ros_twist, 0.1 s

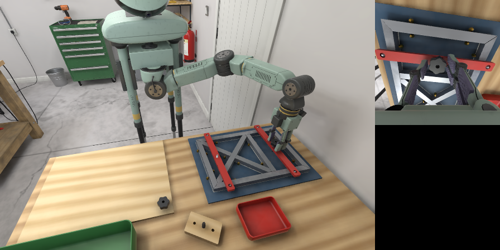R 685 409 913, 0 0 -100, 100 5 0, 44. Base. Camera 1090 -77 1428, -75 21 -63, 28 96 -2

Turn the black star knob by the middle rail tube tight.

twist: {linear: {x: 0.000, y: 0.000, z: 0.000}, angular: {x: 0.03, y: 0.07, z: 2.02}}
gripper: {position: 0.045}
cmd_vel: {linear: {x: 0.000, y: 0.000}, angular: {z: 0.00}}
